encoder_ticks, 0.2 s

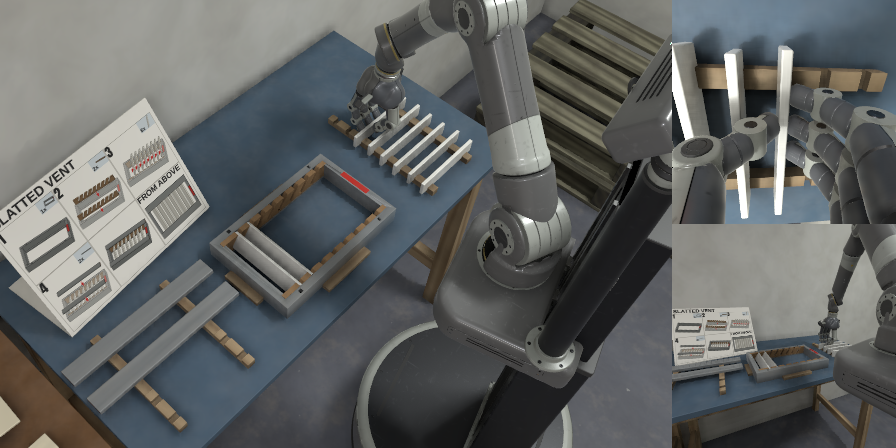R joints 36 35 -1 107 -4 38 -37, 505 -330 49, 9 -3 -100, 96 -25 10, 3, tips 0 -15 175, 30 11 177, 0 11 178, -30 11 177. Torso joints 730. Camera 76 880 1392, 22 -54 -81, -89 -46 6
2463,2447,2031,3264,1998,2483,1624,3,0,-15,175,30,11,177,0,11,178,-30,11,177,730

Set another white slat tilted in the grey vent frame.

2461,2430,2029,3263,1991,2503,1621,0,0,12,160,30,-3,171,0,-5,171,-30,-3,171,730
